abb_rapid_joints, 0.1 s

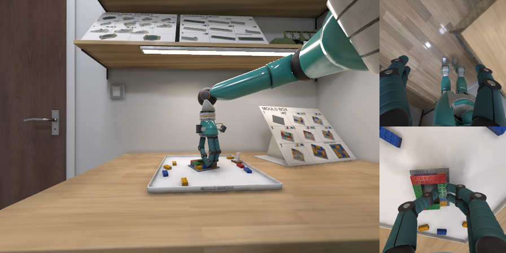R joints 93 106 -75 108 102 -77 -137, 438 -449 35, -1 0 -100, -95 33 1, 12, tips 0 -16 146, 12 14 147, -12 14 147. L joints 138 69 -84 103 -63 95 -26, 470 156 219, 0 0 -100, 0 -100 0, 126, tips 0 75 145, 12 -74 147, -12 -74 147. Torso joints 383. Base. Head -46 0. Camera 158 -65 160, 70 -72 0, -72 -70 0
T_ROB_R: MoveAbsJ [92.6,105.9,-75.1,107.7,101.7,-76.6,-137.1], vmax, fine, tool0;
T_ROB_R: g_MoveTo 12.4;
T_ROB_R: Set_thumb [0.0,-15.5,145.5];
T_ROB_R: Set_index [11.5,13.9,146.7];
T_ROB_R: Set_middle [-11.5,14.2,147.3];
T_ROB_L: MoveAbsJ [137.9,69.4,-84.4,103.3,-63.2,95.2,-25.8], vmax, fine, tool0;
T_ROB_L: g_MoveTo 126.1;
T_ROB_L: Set_thumb [0.0,75.1,145.4];
T_ROB_L: Set_index [11.5,-74.1,146.5];
T_ROB_L: Set_middle [-11.5,-74.1,146.5];
Set_torso [383.5];
Set_base [0.0,0.0,0.0];
Set_head [-45.8,-0.1];

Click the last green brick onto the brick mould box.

T_ROB_R: MoveAbsJ [92.6,105.6,-75.0,107.4,101.7,-76.7,-137.1], vmax, fine, tool0;
T_ROB_R: g_MoveTo 0.0;
T_ROB_R: Set_thumb [0.0,-11.3,144.1];
T_ROB_R: Set_index [11.5,10.8,145.7];
T_ROB_R: Set_middle [-11.5,11.7,146.5];
Set_base [-0.1,0.0,0.0];
Set_head [-45.7,-0.1];
